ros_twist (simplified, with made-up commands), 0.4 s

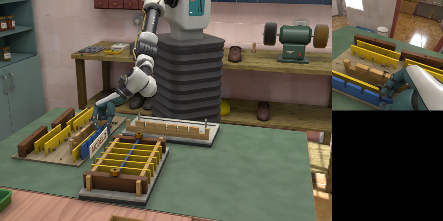R 478 -624 61, 34 -28 -90, -64 -77 0, 13, tips 15 33 125, 23 61 125, 6 61 125, -10 40 66, -21 39 60. Base. Camera 1878 -1023 640, -85 40 -34, 43 90 0

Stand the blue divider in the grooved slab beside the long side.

twist: {linear: {x: -0.002, y: -0.001, z: -0.004}, angular: {x: 0.00, y: 0.00, z: 0.00}}
gripper: {position: 0.013}
thumb: {thumb_x: 0.000, thumb_y: 0.000, thumb_z: 0.000}
index: {index_x: 0.000, index_y: 0.000, index_z: 0.000}
middle: {middle_x: 0.000, middle_y: 0.000, middle_z: 0.000}
ring: {ring_x: 0.000, ring_y: 0.000, ring_z: 0.000}
little: {little_x: 0.000, little_y: 0.000, little_z: 0.000}
cmd_vel: {linear: {x: 0.000, y: 0.000}, angular: {z: 0.000}}
